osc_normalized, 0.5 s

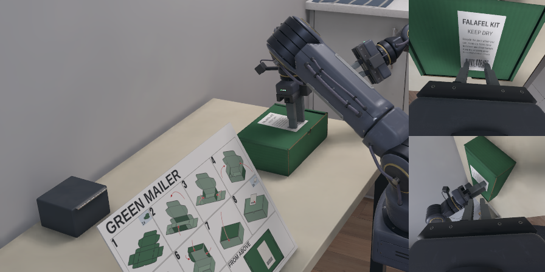R 415 -207 167, 53 75 -40, -56 -4 -83, 14. L 481 -84 86, -10 -1 -100, 7 -100 0, 36. Base. Camera -302 1328 832, 55 -71 -44, -81 -59 -6

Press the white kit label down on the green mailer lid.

[0.000, 0.000, -0.001, -0.003, -0.008, 0.000, -0.09, -0.105, 0.356, 0.333, 0.000, 0.000, 0.000, -0.09, 0.000, 0.000, 0.000]
